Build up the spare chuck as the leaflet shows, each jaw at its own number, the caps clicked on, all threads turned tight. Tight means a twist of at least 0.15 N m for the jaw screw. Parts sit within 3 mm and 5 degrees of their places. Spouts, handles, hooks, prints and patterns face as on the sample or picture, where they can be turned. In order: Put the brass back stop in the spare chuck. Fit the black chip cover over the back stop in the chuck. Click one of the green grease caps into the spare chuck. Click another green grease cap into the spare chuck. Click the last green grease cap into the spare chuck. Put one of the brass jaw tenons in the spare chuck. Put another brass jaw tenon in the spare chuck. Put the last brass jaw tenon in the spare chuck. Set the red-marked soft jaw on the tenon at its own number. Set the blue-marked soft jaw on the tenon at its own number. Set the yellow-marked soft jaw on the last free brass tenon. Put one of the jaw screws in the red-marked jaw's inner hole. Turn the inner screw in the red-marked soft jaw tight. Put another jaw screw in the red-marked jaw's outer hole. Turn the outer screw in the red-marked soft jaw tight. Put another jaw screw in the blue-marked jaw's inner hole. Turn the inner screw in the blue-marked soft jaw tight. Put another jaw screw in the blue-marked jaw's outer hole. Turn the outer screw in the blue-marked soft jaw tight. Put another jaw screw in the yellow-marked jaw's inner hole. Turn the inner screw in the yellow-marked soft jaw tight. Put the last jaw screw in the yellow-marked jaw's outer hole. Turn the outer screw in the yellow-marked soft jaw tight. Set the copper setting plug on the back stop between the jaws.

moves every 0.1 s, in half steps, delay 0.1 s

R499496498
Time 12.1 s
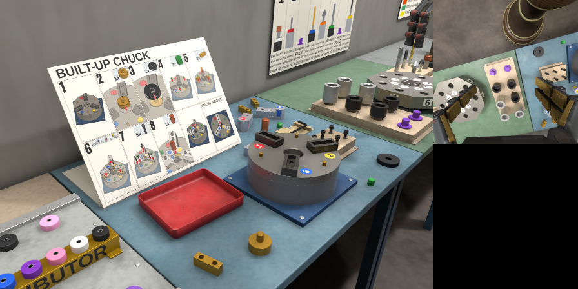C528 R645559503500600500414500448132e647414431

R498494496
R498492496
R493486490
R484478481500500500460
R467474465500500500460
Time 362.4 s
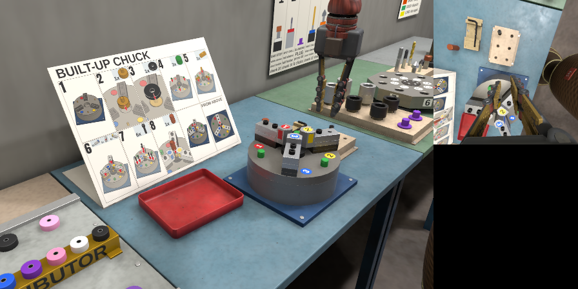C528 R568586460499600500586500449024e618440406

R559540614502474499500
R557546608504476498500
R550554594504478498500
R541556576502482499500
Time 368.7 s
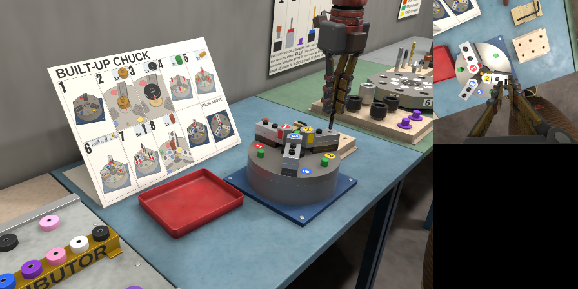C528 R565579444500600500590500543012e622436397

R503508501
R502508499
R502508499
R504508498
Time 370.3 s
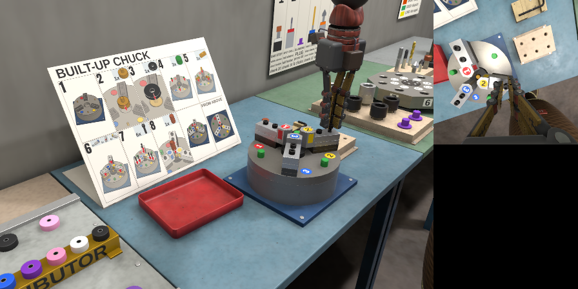C528 R565589444500600500590500543012e617440401

R502508499
R502506499499498503500
R502496499500500500500
R502496499500500500500
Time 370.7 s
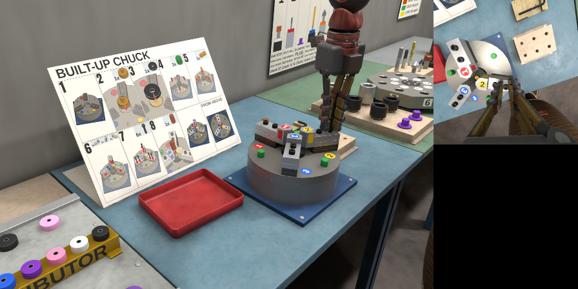C528 R565590444500600500590500543012e616440402

hold
hold
hold
hold
R502498499499520503505
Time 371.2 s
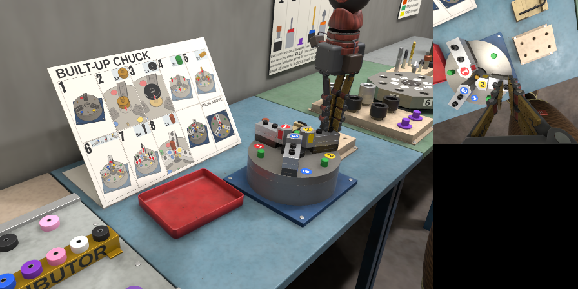C528 R565590444501600500590499543012e617440402

R504500500499542503500
R504500500501576502500
R506500499501600502500
R508500498501614502500
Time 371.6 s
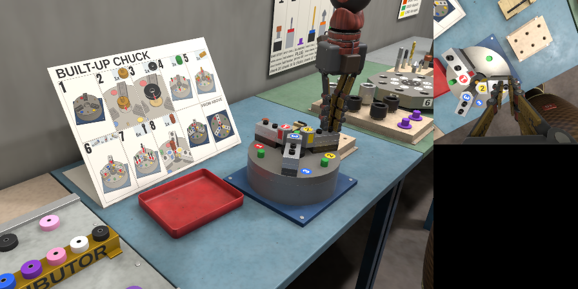C528 R565590444500600500598500518012e617440402

R507500497500618500500
R506500495500618500500
R506500495498618501500
R505500493499618503500
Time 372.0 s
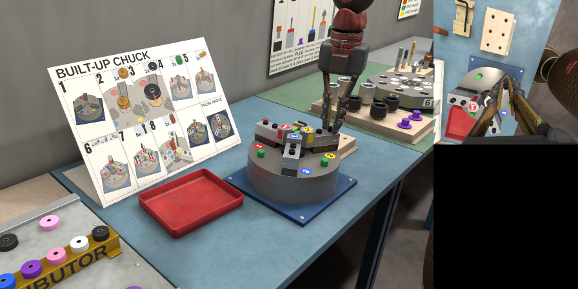C528 R567590444500600501581500442012e618440401

R505500491501618502500
R503500492500618500500
R501500493498610501510
R500498496498576501505
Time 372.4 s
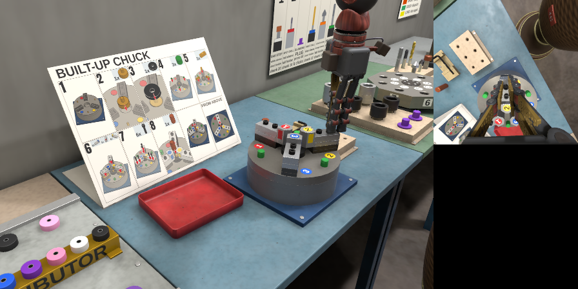C528 R567590443500600501514501401012e618439400

R498496496498536501500
R499494498
R502494499498494501500
R505496502500452500500
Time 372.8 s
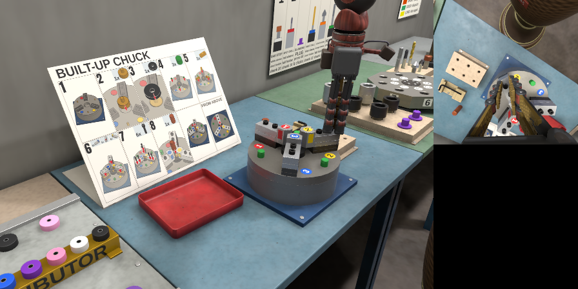C528 R567590442500600500479500402020e618439400

R504496505500406500500
R501498506500378500500
R499498507500370500500
R498498505500370500500
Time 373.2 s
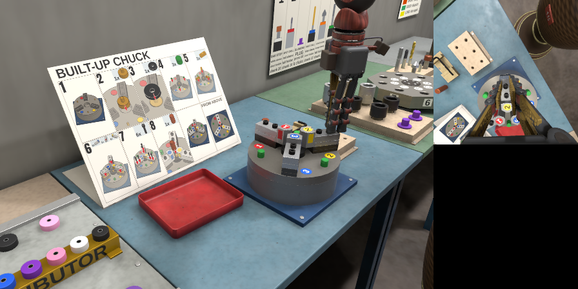C528 R567590443500600500532500405017e618439401

R497496504500370500500
R496498502500372500500
R496498502500372500500
R496500500498372501500
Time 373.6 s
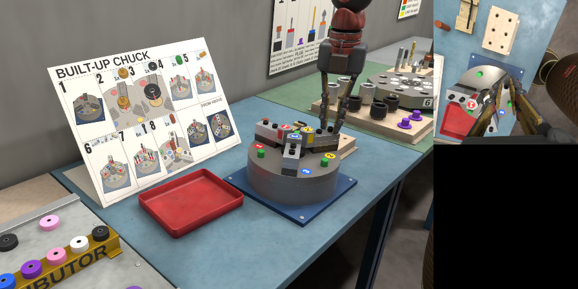C528 R566590444501600500594500466017e617440401

R497498499498378501492
R499498498501418502500
R501496497501470502500
R505496497500540500500
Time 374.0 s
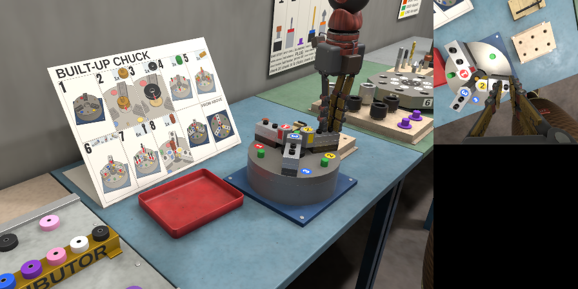C528 R565590444500600500591500543016e616440402

R506496499500594500500
R508496498500624500500
R507496497501630502497
R506496495498632501497
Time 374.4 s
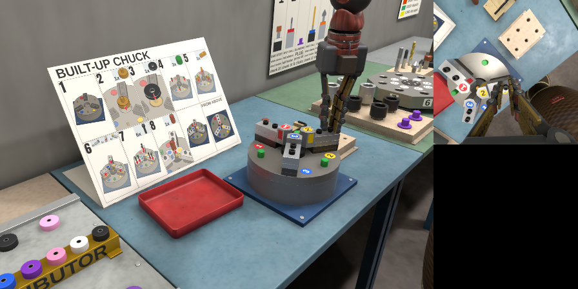C528 R566590444500600501600500495012e617440402

R506496495498632501497
R505496493498632501497
R503496492500632500505
R503496492500632500500
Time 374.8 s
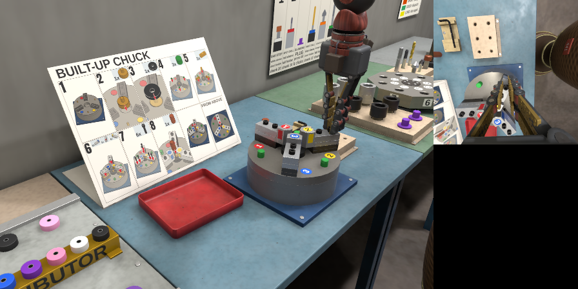C528 R567590443500600500559500419012e618440401

R500496491501624502510
R499494494499584503505
R499494498499532503500
R499494503498462501500
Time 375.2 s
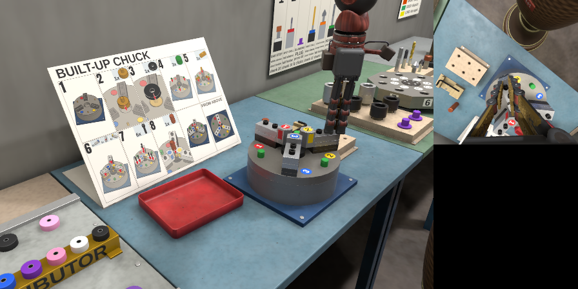C528 R567591442501600501484501401012e618439400

R502494504500408500500
R503496505500378500500
R501496506500372500500
R498498505500372500500
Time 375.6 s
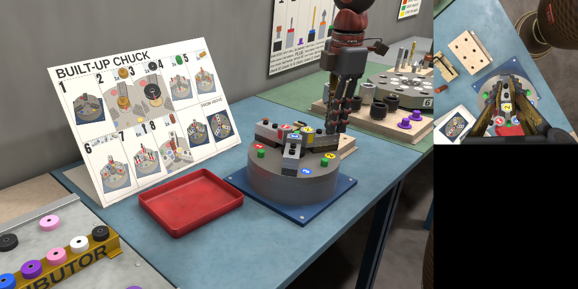C528 R567590443500600500532500405017e618439401

R497498504500370500500
R497498504500370500500
R496498502500370500500
R496498500500372500500
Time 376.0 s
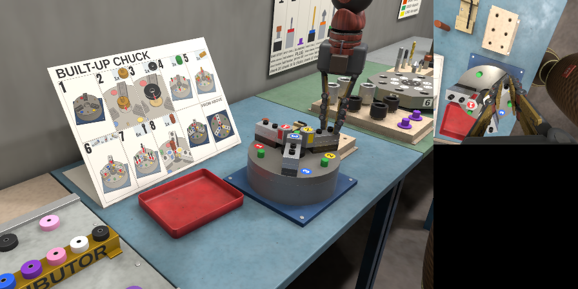C528 R566590444500600500594500467017e617440401

R496498497498380501492
R499496498498418501500
R502496499501470502500
R504496500501540502500
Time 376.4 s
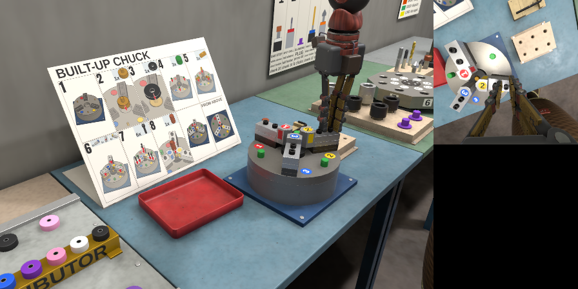C528 R565590444500600500591500543017e616440402

R508496498500594500500
R509498500500622500500
R508496498500628500500
R507496497500630500500
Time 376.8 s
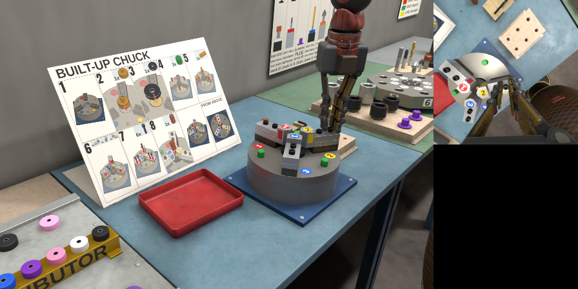C528 R566590444500600500600500494012e617440402

R506496495500630500497
R505496493500630500497
R504496494500630500497
R503496492498630501505
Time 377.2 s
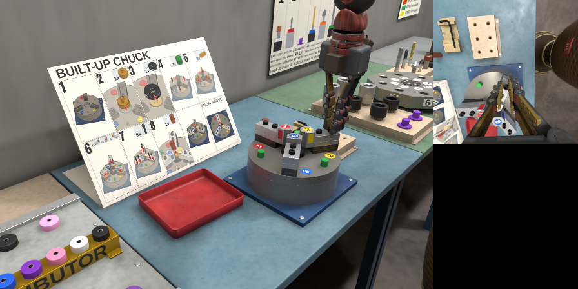C528 R567590443500600501558500418012e618440401

R501496493499622503500
R500496496501580502500
R501496497500534500500
hold
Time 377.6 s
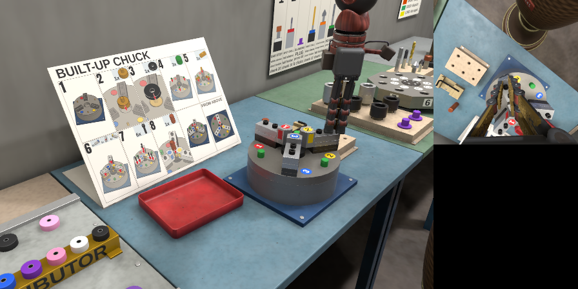C528 R567590442500600501484501401012e618439400

hold
hold
hold
R500494500499502503510
R500494500501496502505
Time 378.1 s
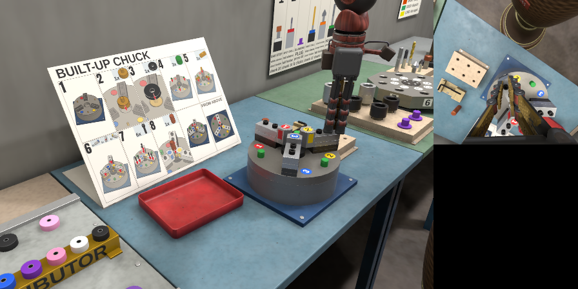C528 R567590442501600500481500402012e618439400

R501494502500454500500
R500494504500406500500
R503496505498378501500
R501496506500372500500
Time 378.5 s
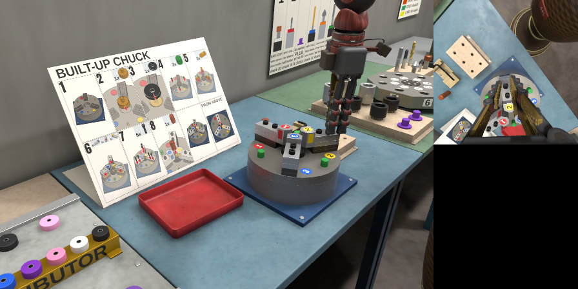C528 R567590443500600500522500402020e618439401

R499496507500370500500
R497498504501370502500
R496498502501372502500
R496500502500372500500
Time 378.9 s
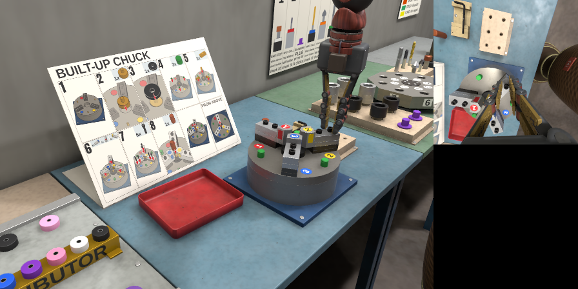C528 R566590444500600500590500456017e617440401

R496498500500372500500
R495498498500378500492
R499496498501418502500
R502496499500470500500
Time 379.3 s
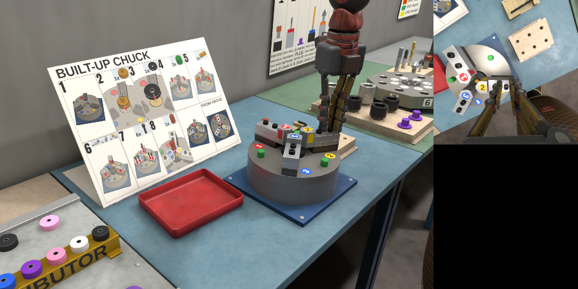C528 R565590444500600500592500539017e616440402

R506498499500540500500
R507498501500594500500
R509498500500622500500
R508496498500628500500
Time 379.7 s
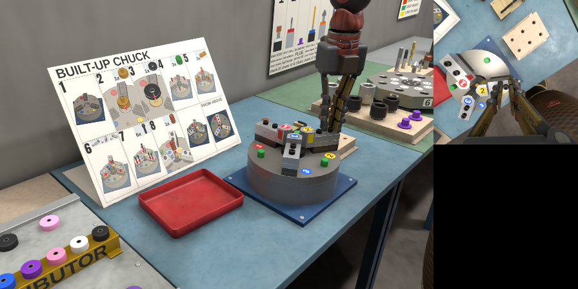C528 R566590444500600500600500505012e617440402

R507496497500628500500
R506496495500630500497
R506496495500630500497
R505496493500630500497
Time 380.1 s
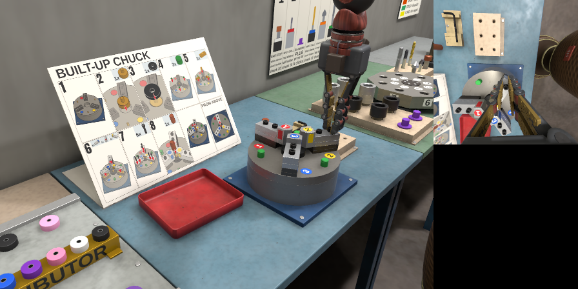C528 R567590444500600500566500425012e617440401

R503496492500628500497
R501496493500620500510
R500496496501582502505
R501494497501530502500
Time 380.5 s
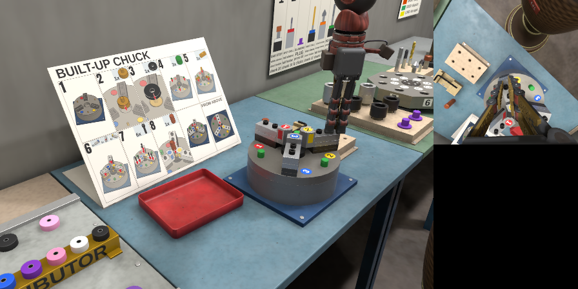C528 R567590442501600500487500401012e618439401

R501494502500460500500
R501494506498406501500
R501498506498376501500
R501496506500372500500
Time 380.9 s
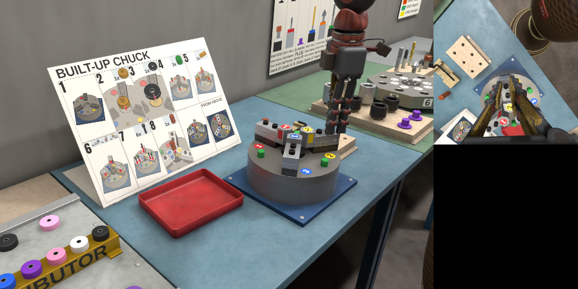C528 R567590443500600500521500402017e618439401

R500496504500370500500
R497496504501370502500
R496498502501372502500
R496500502501372502500
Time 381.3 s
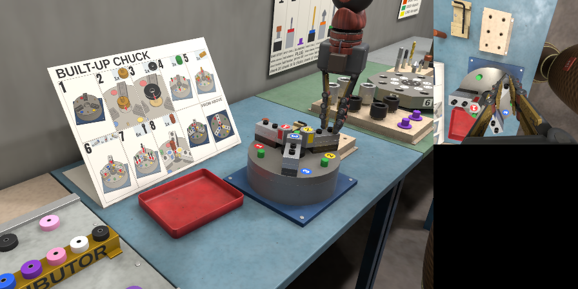C528 R566590444500600500590500456017e617440401

R496498500500372500500
R497498499500378500492
R499496498500418500500
R501498497500470500500
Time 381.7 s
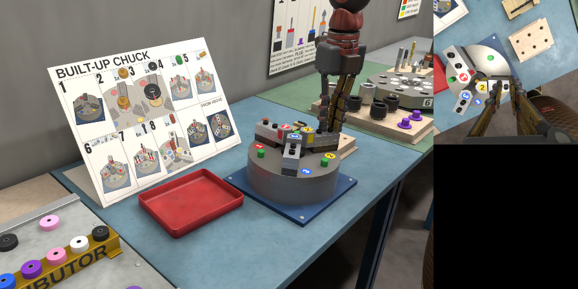C528 R565590444500600500592500539017e617440402

R504496500500540500500
R507496501500594500500
R509496500501622502500
R508496498501628502500
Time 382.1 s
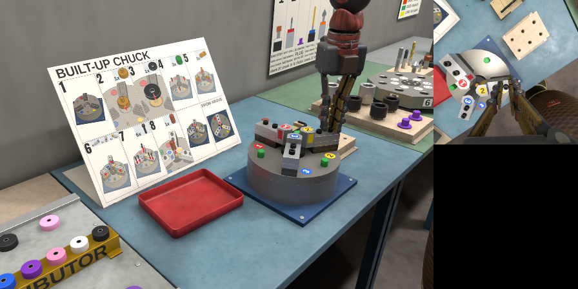C528 R566590444500600500600500505012e617440402

R507496497500628500496
R507496497500630500500
R506496495500630500500
R505496493500630500500
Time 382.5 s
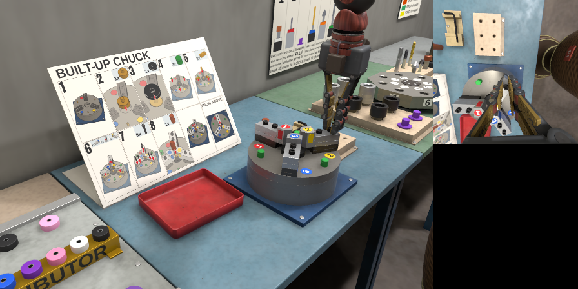C528 R567590444500600501566501425012e618440401

R504496494498628501500
R502496495498620501510
R500494496500582500505
R502494499500530500500
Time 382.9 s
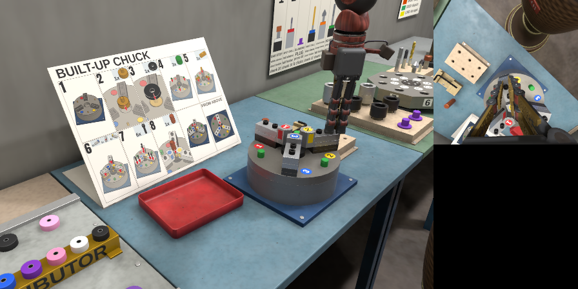C528 R567590442500600500487500401012e618439401

R501494502500460500500
R501494506499406503500
R501494506498376501500
R501496506500372500500
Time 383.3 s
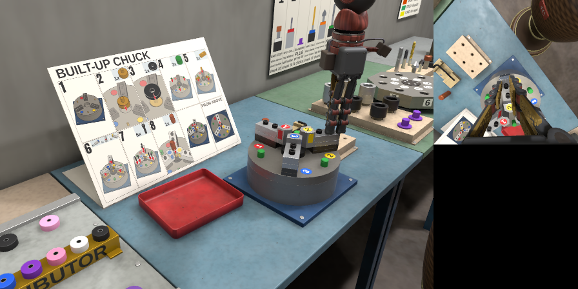C528 R567590443500600500522500402017e618439401

R500498504500372500500
R497498504501372502500
R496498502501370502500
R496498502500370500500
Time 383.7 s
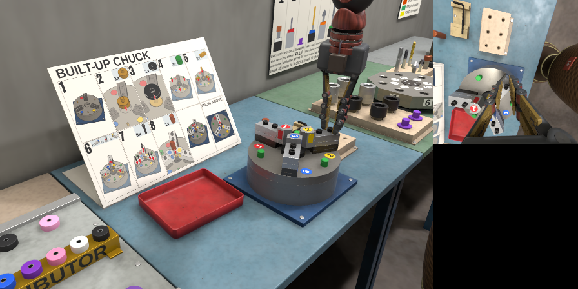C528 R566590444500600500590500456017e617440402

R497498499500370500500
R495498498500380500492
R499496498501418502500
R502496499501470502500
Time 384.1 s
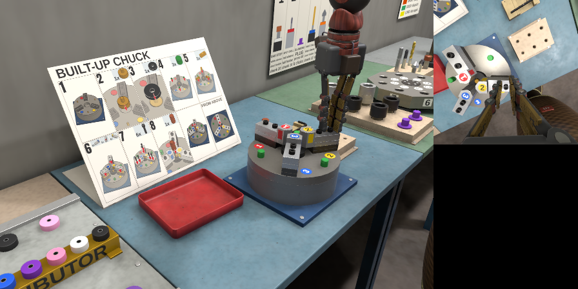C528 R565590444500600500592500539017e616440402

R506496499500540500500
R509498500500594500500
R508498498500622500500
R510498497500628500496
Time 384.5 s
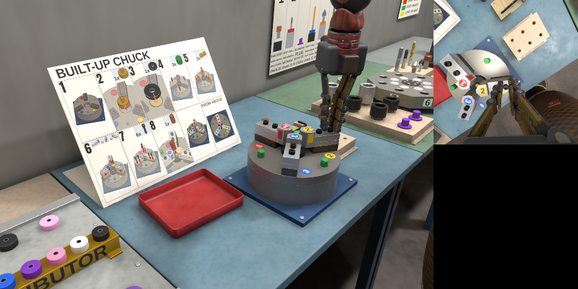C528 R566590444500600500600500505012e617440402

R509496496500630500500
R506496495500630500500
R505496493498630501500
R504496494498628501500
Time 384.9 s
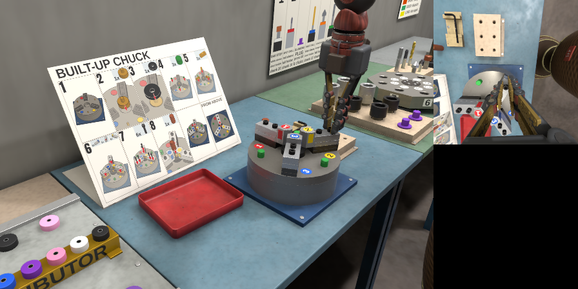C528 R567590444500600501566501425012e618440401

R501496493498628501500
R501496493500620500500
R500496496498580501500
hold
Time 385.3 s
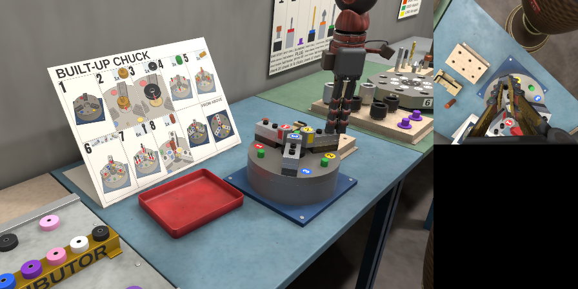C528 R568590442501600501487501401012e618439400

hold
R501496502501500502500
hold
hold
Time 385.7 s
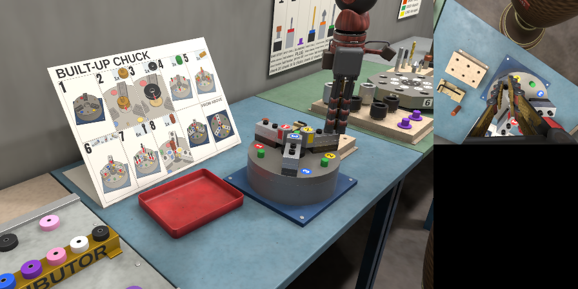C528 R568590442500600500481500402012e618439401

R498494501500502500510
R498494501500496500505
R499494503501452502500
R499494507501404502500
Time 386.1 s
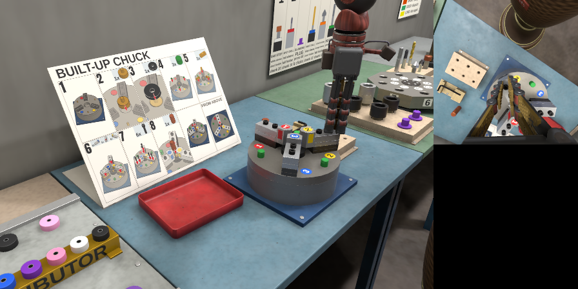C528 R568590442501600500483500401012e618439401

R497494508501376502500
R498496505500370500500
R498496505500370500500
R498496505501372502500
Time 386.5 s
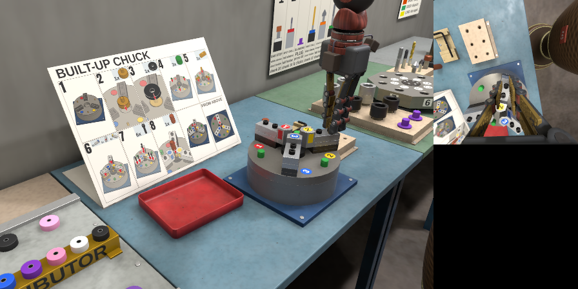C528 R567590443500600500562500421017e618440401

R497498504501372502500
R496500502500370500500
R496500500500370500500
R495498498500378500492
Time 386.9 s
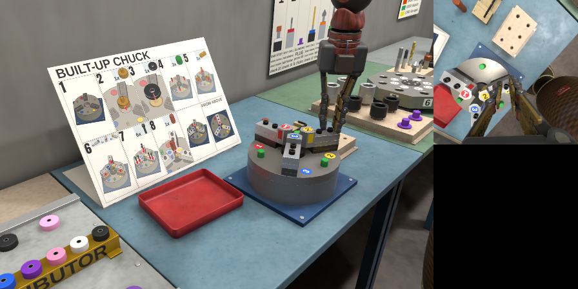C528 R566590444500600500600500500017e617440402

R498496496501418502500
R501496497501470502500
R506496499500540500500
R509496500500594500500
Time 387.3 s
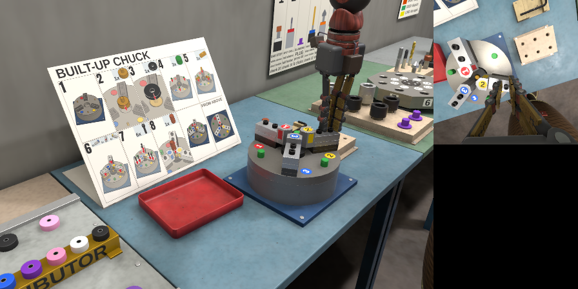C528 R565590444500600500591500543016e617440402

R509498500500624500500
R508498498500630500500
R507498497500628500500
R507498497500628500500
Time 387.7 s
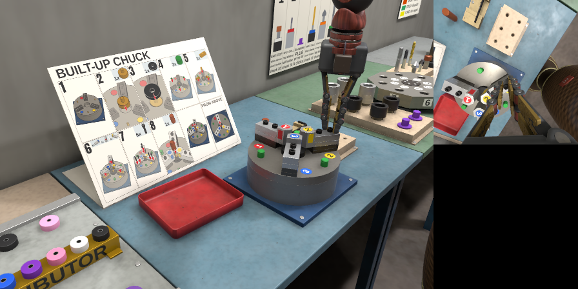C528 R566590444500600500592500461011e617440401

R506498495500628500500
R504498494500630500500
R504498494500630500500
R502498495498622501506
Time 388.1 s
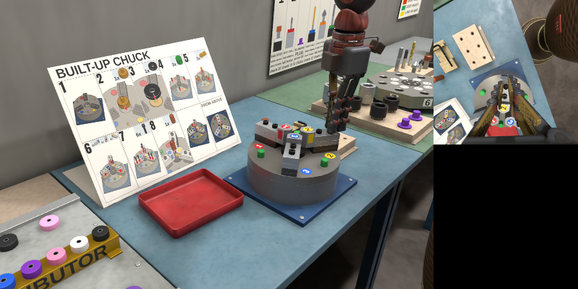C528 R567590443500600501527500404011e618440401

R500496496499582503500
R500496500501530502500
R501496502500460500500
R501496506500404500500
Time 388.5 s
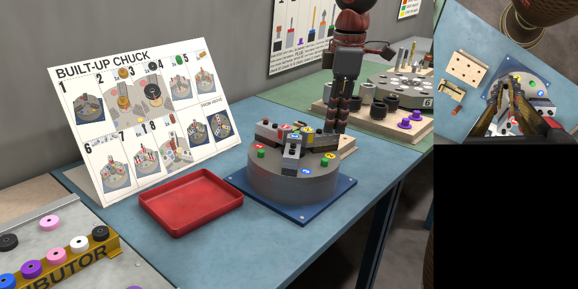C528 R567590442500600501483501401014e618439400

R501498506500376500500
R501496506501372502500
R500496504500372500500
R497496504500370500500
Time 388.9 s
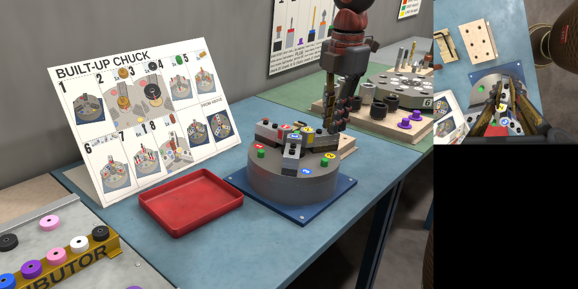C528 R567590444500600500562500421017e618440401

R495498503500370500500
R496498502500370500500
R497498499500372500500
R496498497501380502492
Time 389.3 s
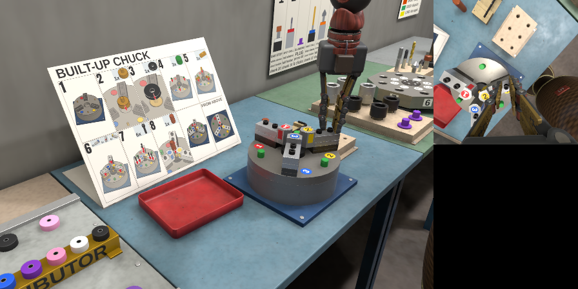C528 R566590444501600500600499500017e617440402

R496498497501418502500
R502496499500470500500
R504496500500540500500
R507496501500594500500
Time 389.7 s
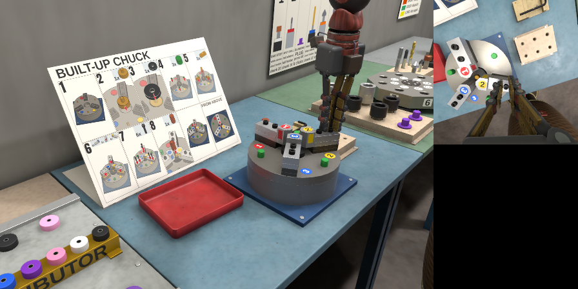C528 R565590444500600500591500542012e616440402

R509498500500622500500
R508498498500630500500
R507498497500630500497
R507498497500630500500
